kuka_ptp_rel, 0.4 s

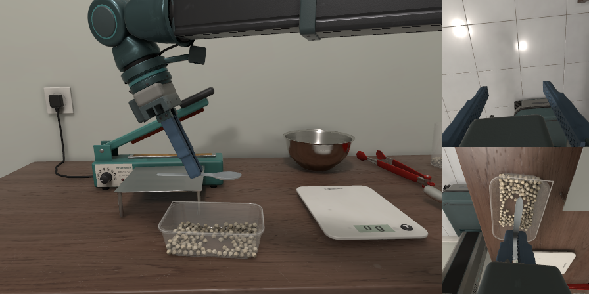R joints 24 135 135 -8 -113 -19, 569 -430 133, -41 4 -91, -10 -99 0, 6. L joints 0 203 139 0 -90 0, 794 170 112, 0 0 -100, 0 -100 0, 80. Torso joints 612. Camera 528 12 277, 0 -97 -24, -100 1 -2

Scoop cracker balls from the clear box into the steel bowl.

R: PTP_REL {A1 1.18, A2 2.5, A3 2.6, A4 4.14, A5 0.99, A6 8.85}
R: GRIP(0.0)
